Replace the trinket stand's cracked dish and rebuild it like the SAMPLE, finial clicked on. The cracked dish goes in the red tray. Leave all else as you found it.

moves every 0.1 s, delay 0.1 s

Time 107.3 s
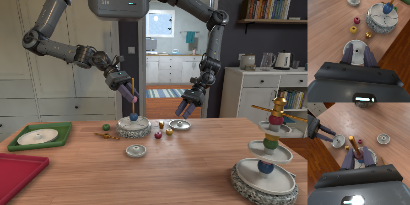C518 R482550431566564461449500414029e361501480 L528578443441564451436500577041e586473522

R500452500 L460492493e494506491
R500456500 L455492493e492508489
R500460500 L454491491
R497472500 L453491492
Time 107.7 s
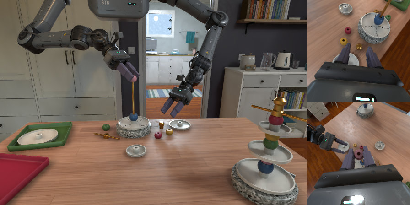C518 R482530431566564461449500414029e360499476 L510574440441564451436500577049e582477517

R493486500 L454490492
R486504501 L456491493
R479520501 L461492493
R470531502 L472495495
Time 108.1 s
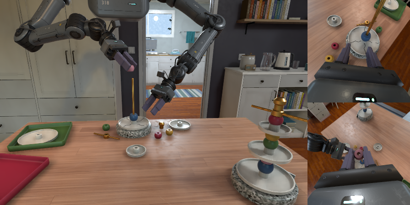C518 R477526431566564461449500414029e355497477 L490570436441564452436500577049e576482511

R463537502 L483497497
R462540503 L492498499
R463541503
R465542502
